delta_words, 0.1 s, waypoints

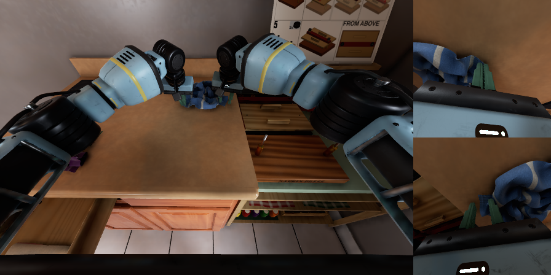R 80 336 512, 2 95 31, -98 -4 20, 29. L -101 343 507, 4 95 31, -100 1 8, 1. Base. Head 0 49. Camera 1259, 0 75 66, 100 0 0

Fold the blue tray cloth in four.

R away 1 L down 4 tipnear 1 close 1 B499500500 E501500
